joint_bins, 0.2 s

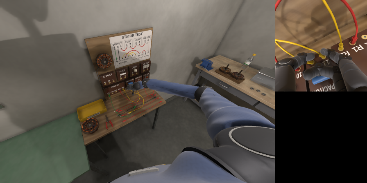R joints 49 43 -69 91 -26 -41 28, 956 -230 124, 70 12 -70, 21 91 37, 0, tips 0 -31 169, 15 7 177, -15 -25 120. Torso joints 933. Base. Head -20 45. Camera 134 -34 930, 66 -23 -72, -34 -94 0

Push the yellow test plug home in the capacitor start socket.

130 129 124 128 129 129 130 0 128 128 128 128 128 128 128 128 128 128 128 128 128 128 128
